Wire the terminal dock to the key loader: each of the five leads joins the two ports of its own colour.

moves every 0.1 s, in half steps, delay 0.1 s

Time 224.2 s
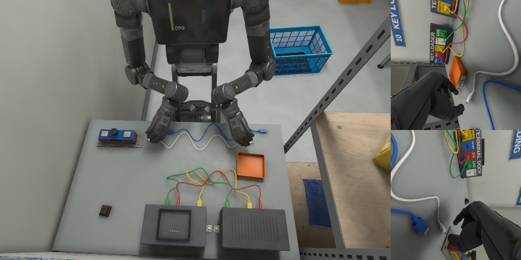C563 R450714356434575496501495400012t515528624i516566625m506544574r490541566l479539560e429703434 L550714351565576492506505600013t515473625i515433626m506456574r490460566l479461559e573700433

hold
hold
R500498498
hold
R500498496 L500498496
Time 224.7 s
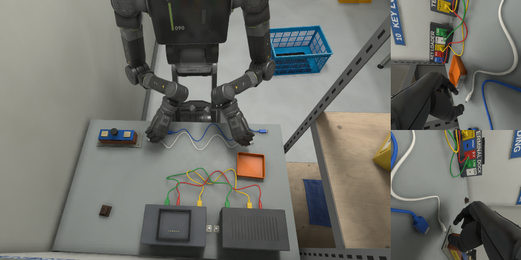C563 R450714356434575496501495400012t515528624i516566625m506544574r490541566l479539560e429703434 L550714351565575492507505600013t515473625i515433626m506456574r490460566l479461559e573700433

hold
hold
hold
R498510498501498506500t500502500i499499500 L498510500501502492500t500497500i500503500
R498522498499496514500t501504500i500498500 L496522500501504486500t500494499i500505499
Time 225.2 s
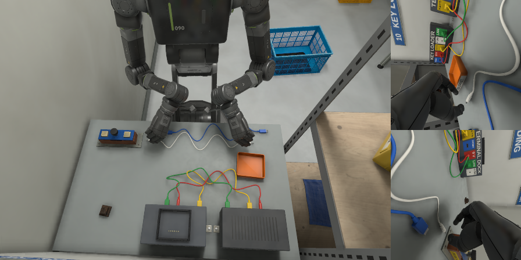C563 R450714355434575496501495400012t515528624i516566625m506544574r490541566l479539560e429703434 L551714350565575492507505600013t515473625i515433626m506456574r490460566l479461559e573700432

R498532498500494516500t501513497i501489497m500500498r500500498l500501498 L496530500500504484500t501483495i502517495m500500497r500500498l500499498
R500532500499494512500t500501500i500500501m500500501r500499500l500501500 L496530500501504488500t500496499i500504499m501500500r500500501l500499500
R500530500t501508498i501492498m500500499r500500499l500500499 L498530500501502492500t501489497i502511497m500500498r500500499l500500499
R500526500t499493502i499504502m500500501r500500501l500500501 L498524500t500508503i499492503m500500502r500500501l500500501
